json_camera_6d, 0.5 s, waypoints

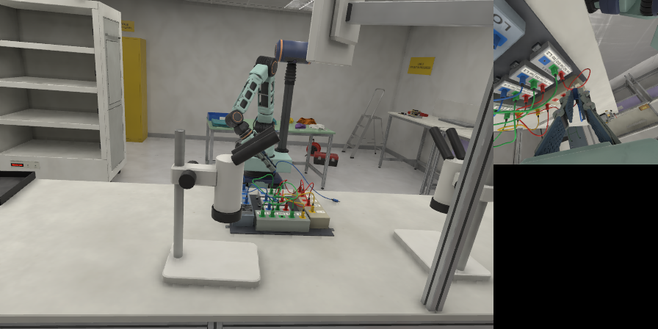R 116 10 1461, 62 76 21, 21 -41 89, 12. Base. Camera 606, 8 -95 -31
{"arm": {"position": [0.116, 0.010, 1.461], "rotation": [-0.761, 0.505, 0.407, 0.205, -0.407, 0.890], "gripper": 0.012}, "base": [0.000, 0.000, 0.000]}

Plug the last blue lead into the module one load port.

{"arm": {"position": [0.064, 0.071, 1.448], "rotation": [-0.696, 0.592, 0.407, 0.305, -0.269, 0.914], "gripper": 0.000}, "base": [0.000, 0.000, 0.000]}
